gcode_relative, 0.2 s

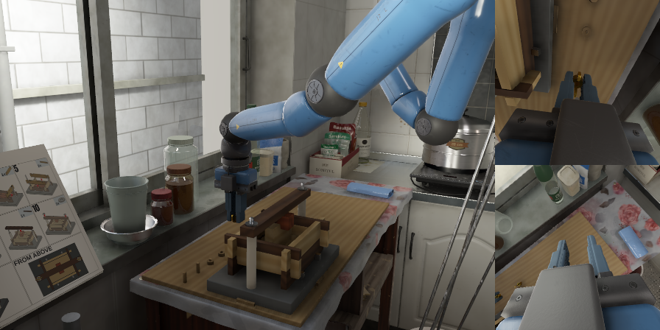R 472 -466 365, 54 -34 -77, -53 -85 0, 32. L 580 -40 95, 0 -1 -100, 100 -5 0, 16. Base. Camera 97 915 496, 42 -88 -24, -90 -43 1

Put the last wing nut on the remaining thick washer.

T1 G91 G1 X1.5 Y5.6 Z-3.4 A0.2 B0.3 C1.5 S32.3
T2 G91 G1 X-0.5 Y3.7 Z3.7 A0.0 B0.0 C0.0 S0.3
